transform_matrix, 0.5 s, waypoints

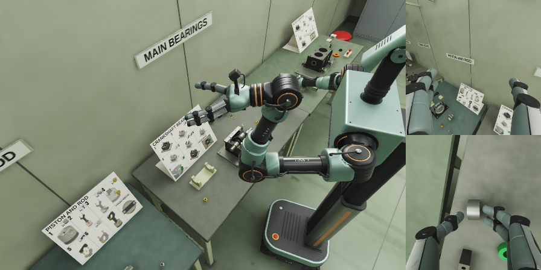R 294 -664 34, 0 -12 -99, -2 99 -12, 33, tips 0 -26 146, 12 25 146, -12 25 146. L 557 349 878, 95 25 -17, 25 -97 -6, 126, tips 0 75 145, 12 -74 147, -12 -74 147. Base. Camera 332 784 1315, 28 -58 -77, -93 -37 -7
right matrix: -1.000 -0.024 0.002 0.294 -0.024 0.992 -0.122 -0.664 0.001 -0.122 -0.992 0.034; gripper: 0.033; thumb: 0.000 -0.026 0.146; index: 0.012 0.025 0.146; middle: -0.012 0.025 0.146
left matrix: 0.176 0.248 0.952 0.557 -0.014 -0.967 0.255 0.349 0.984 -0.058 -0.167 0.878; gripper: 0.126; thumb: 0.000 0.075 0.145; index: 0.012 -0.074 0.147; middle: -0.012 -0.074 0.147
base: 0.000 0.000 0.000

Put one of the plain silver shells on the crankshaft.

right matrix: -1.000 -0.023 0.003 0.294 -0.023 0.992 -0.125 -0.664 0.000 -0.125 -0.992 0.028; gripper: 0.028; thumb: 0.000 -0.022 0.146; index: 0.012 0.021 0.146; middle: -0.012 0.021 0.146
left matrix: 0.175 0.249 0.953 0.556 -0.015 -0.967 0.255 0.349 0.984 -0.059 -0.166 0.879
